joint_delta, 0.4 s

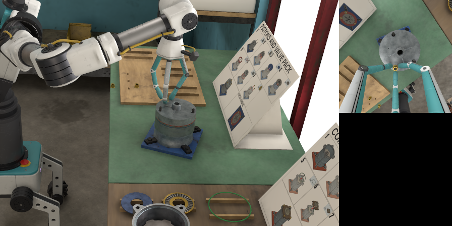R joints 150 66 -109 81 -77 110 -2, 586 -428 128, 0 0 -100, -96 -28 0, 20, tips 0 -16 199, 14 8 200, -14 8 199. Torso joints 121. Base. Camera 353 -1747 908, 16 83 -53, 99 -13 9

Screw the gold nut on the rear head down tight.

R500500500500500500501480t500513498i484491496m514492496 B500500500
